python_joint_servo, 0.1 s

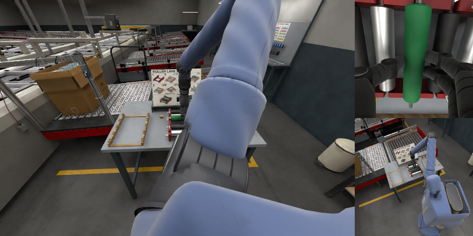R joints 16 132 -66 116 -36 22 -14, 243 -833 99, -2 4 -100, -33 94 4, 32, tips 0 -27 175, 15 28 178, -15 28 178. Torso joints 673. Base. Head -74 37. Camera 76 -94 653, 22 -77 -60, -96 -28 0
arm.servo_j([0.287, 2.305, -1.155, 2.026, -0.632, 0.382, -0.248])
arm.gripper.move(0.032)
arm.move_thumb(0.000, -0.027, 0.175)
arm.move_index(0.015, 0.028, 0.178)
arm.move_middle(-0.015, 0.028, 0.178)
torso.move(0.673)
base.move(0.000, 0.000, 0.000)
head.move(-1.288, 0.640)

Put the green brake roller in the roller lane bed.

arm.servo_j([0.285, 2.304, -1.150, 2.028, -0.635, 0.381, -0.244])
arm.gripper.move(0.017)
arm.move_thumb(0.000, 0.000, 0.164)
arm.move_index(0.015, 0.005, 0.170)
arm.move_middle(-0.015, 0.004, 0.170)
base.move(0.000, 0.000, 0.001)
head.move(-1.287, 0.640)
